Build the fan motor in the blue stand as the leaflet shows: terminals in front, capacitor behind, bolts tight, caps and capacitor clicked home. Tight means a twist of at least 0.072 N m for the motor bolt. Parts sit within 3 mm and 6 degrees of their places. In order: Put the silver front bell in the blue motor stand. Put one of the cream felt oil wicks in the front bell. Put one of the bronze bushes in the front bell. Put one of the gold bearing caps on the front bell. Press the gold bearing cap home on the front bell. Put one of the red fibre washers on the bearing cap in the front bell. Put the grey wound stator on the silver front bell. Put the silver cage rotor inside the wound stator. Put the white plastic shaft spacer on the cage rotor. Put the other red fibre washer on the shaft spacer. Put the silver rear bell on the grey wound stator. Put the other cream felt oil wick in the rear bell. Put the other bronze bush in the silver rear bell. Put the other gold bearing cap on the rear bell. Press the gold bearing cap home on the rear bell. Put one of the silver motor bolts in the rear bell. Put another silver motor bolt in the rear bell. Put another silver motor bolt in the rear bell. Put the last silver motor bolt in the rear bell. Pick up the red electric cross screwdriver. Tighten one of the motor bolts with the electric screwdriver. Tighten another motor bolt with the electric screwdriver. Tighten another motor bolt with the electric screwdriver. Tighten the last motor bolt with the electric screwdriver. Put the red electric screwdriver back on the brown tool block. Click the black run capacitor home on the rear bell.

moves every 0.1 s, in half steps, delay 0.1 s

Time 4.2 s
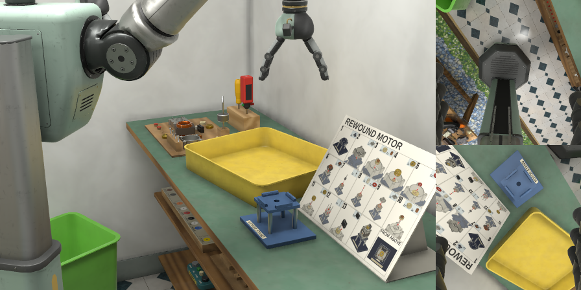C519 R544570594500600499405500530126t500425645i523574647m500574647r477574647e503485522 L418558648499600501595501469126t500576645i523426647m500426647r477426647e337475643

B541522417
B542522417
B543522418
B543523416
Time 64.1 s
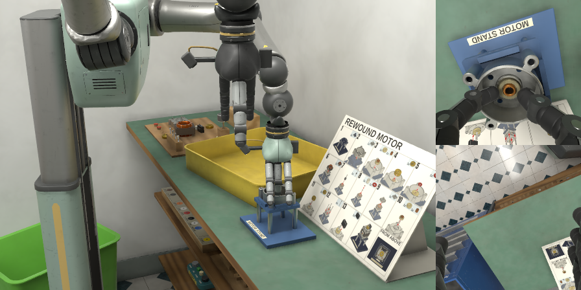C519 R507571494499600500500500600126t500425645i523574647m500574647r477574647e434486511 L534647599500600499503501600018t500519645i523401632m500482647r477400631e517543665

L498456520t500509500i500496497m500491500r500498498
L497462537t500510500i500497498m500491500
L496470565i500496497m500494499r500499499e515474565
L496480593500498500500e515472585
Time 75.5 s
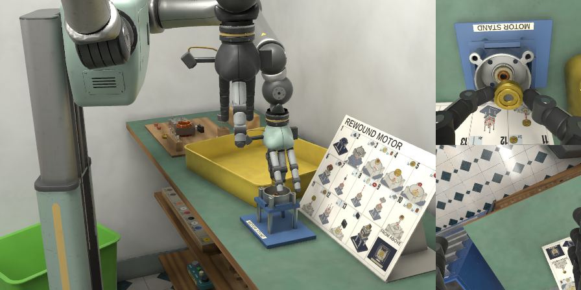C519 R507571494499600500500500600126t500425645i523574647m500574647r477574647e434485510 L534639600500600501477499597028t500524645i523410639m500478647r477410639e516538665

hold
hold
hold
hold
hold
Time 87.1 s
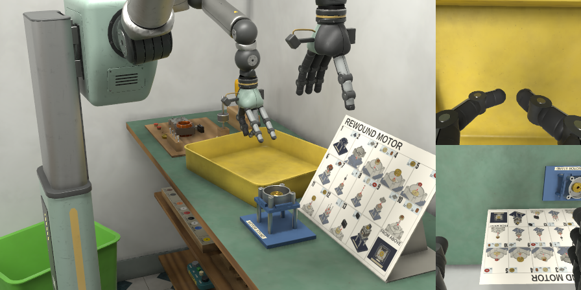C519 R555571543499600500460500592126t500425645i523574647m500574647r477574647e482486528 L517635687501600501454500589010t500517643i523399630m500489643r477399630e479530745

L434508612502516501500
L435510610502516501500m500497501r500497497
L433512609499518502500e415500573
L435514610500518500500t500501500e406498570
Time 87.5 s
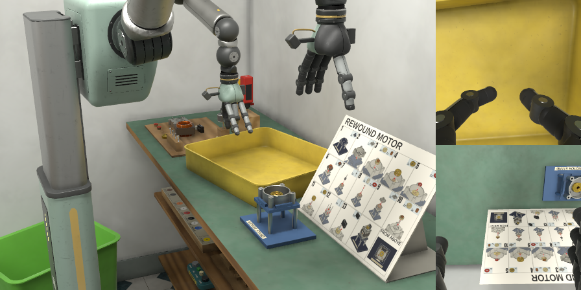C519 R555571543499600500460500592126t500425645i523574647m500574647r477574647e482486528 L503637711501600500465500594024t500522645i523399630m500480646r477400631e460529764

L434516612502518501500e402502563
L433518609502518501500e396528559
L434518612500518500500e384534555
L434520612500518500500
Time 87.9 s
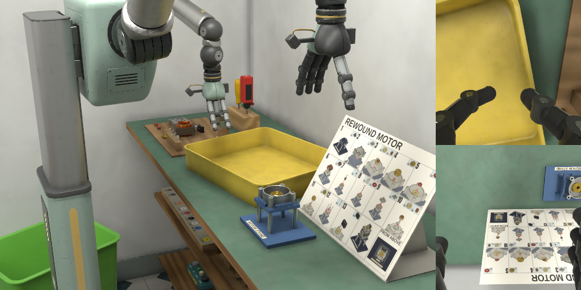C519 R555571543499600500460500592126t500425645i523574647m500574647r477574647e482486528 L490640735500600500479500598025t500522645i523399630m500479646r477400631e436534777

L436520609502518501500e391532531
L433520609502518501500
L433522609500518500500
L436520609501518498500
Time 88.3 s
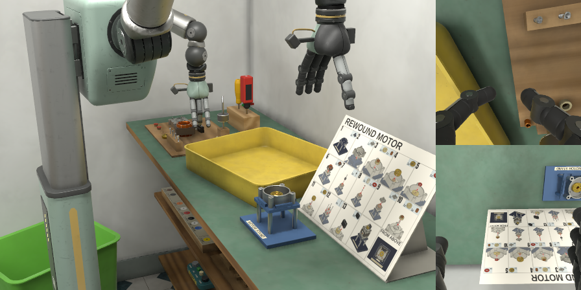C519 R555571543499600500460500592126t500425645i523574647m500574647r477574647e482485528 L476645758500600500492500600025t500522645i523399630m500479646r477400631e412540782

L433520609503518499500
L434520608502518501500
L437520607500518500500
L438520605501516498500
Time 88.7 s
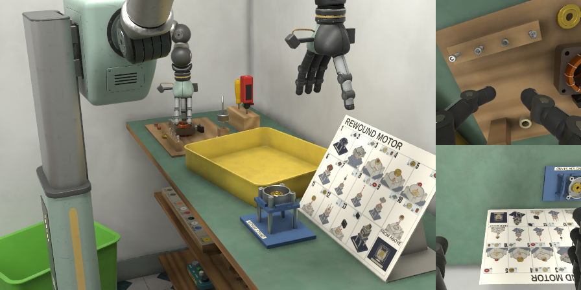C519 R555571543499600500460500592126t500425645i523574647m500574647r477574647e482485528 L462650782500600499505501600025t500522645i523399630m500479646r477400631e396543782

L435520606503516499500
L434520608502516501500
L436520609502514501500
L438520605502512501500
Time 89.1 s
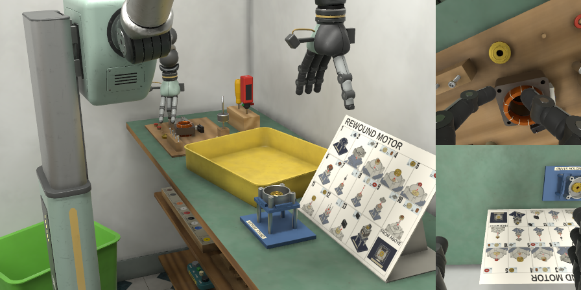C519 R555571543499600500460500592126t500425645i523574647m500574647r477574647e482485528 L449654806500600499517501599025t500522645i523399630m500479646r477400631e390546781

L437520602501512498500
L440518597501510498500
L448516585502508501500
L459512569502506501500e535518504
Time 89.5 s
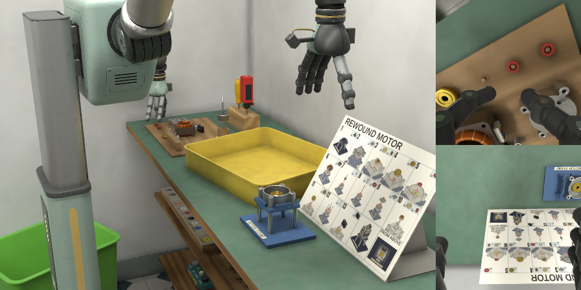C519 R555571544499600500460500592126t500425645i523574647m500574647r477574647e482485528 L436659828500600499524501597025t500522645i523399630m500479646r477400631e395547781

L472508548503504499500
L484502523
hold
L498496499
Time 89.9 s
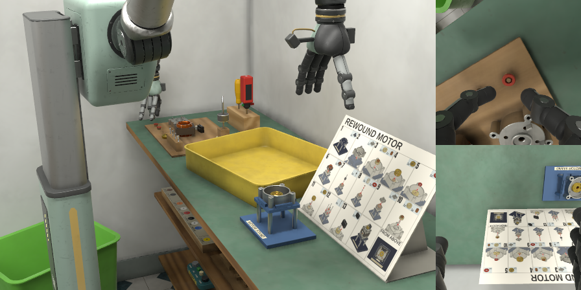C519 R555570544499600500460500592126t500425645i523574647m500574647r477574647e482486528 L431661837500600500527500596025t500522645i523399630m500479646r477400631e398550782

hold
R499500497 L499500497
L499514497
L499526497
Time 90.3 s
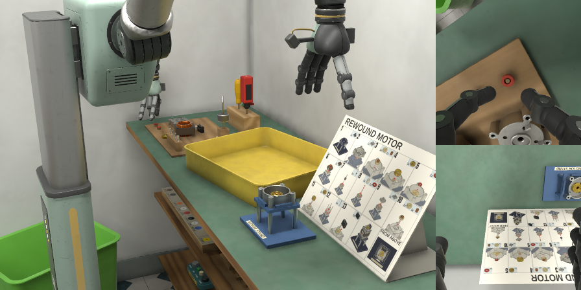C519 R555571543499600500460500592126t500425645i523574647m500574647r477574647e482486528 L431661837500600500527500596025t500522645i523399630m500479646r477400631e398550782

L499534497
L499534497
L501526498
L499516497
